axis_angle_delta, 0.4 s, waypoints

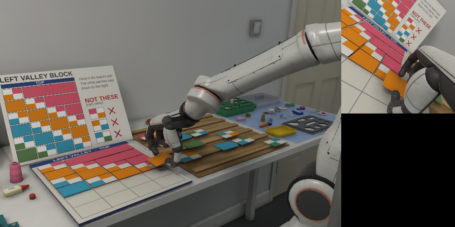R 510 95 36, 13 -2 -99, 99 0 13, 26, tips 23 33 155, 24 97 157, 9 63 92, -14 60 82, -31 58 74. Base. Camera -243 666 479, 75 -60 -30, -62 -78 2

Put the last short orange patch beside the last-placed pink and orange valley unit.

position: -2.3 2.9 -0.8; rotation: 1.00 0.03 -0.04 0.5; gripper: 1.0; thumb: 0.0 0.5 -0.2; index: 0.1 -0.6 -0.2; middle: 0.0 0.0 0.0; ring: 0.0 0.0 0.0; little: 0.1 0.0 0.0
base: 0.0 0.0 0.0
